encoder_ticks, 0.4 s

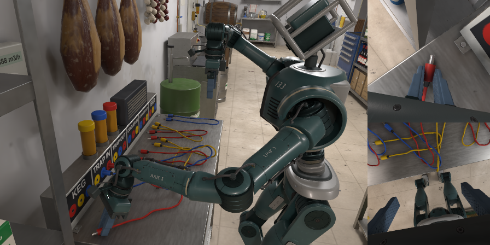R joints 118 19 -85 101 -61 98 -94, 352 -15 320, 0 0 -100, 0 -100 0, 110. L joints 60 48 -63 69 48 -75 63, 601 430 15, 31 28 -91, 67 -74 0, 16. Torso joints 438. Base. Camera 273 1003 647, 16 -90 -42, -98 -19 3
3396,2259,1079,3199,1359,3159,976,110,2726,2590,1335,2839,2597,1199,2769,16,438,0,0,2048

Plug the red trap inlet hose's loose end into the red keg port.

3396,2260,1079,3200,1360,3159,977,110,2734,2606,1344,2862,2616,1191,2739,0,438,0,0,2048
